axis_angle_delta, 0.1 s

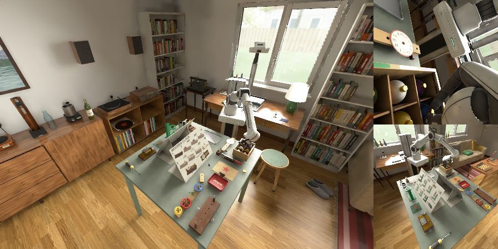R 503 282 71, -22 34 -91, -90 -43 6, 0, tips 21 52 177, 23 81 179, 9 62 98, -14 58 87, -30 57 78. Base. Camera 1767 191 1064, -76 -34 -56, -40 92 -1

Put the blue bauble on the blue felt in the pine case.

position: 0.0 -0.1 -0.6; rotation: 0.29 -0.83 -0.47 0.1; thumb: 0.1 0.5 -0.1; index: 0.1 -0.4 -0.1; middle: 0.0 0.0 0.1; ring: 0.0 0.0 0.0; little: 0.1 0.0 0.0
base: 0.0 0.0 0.0
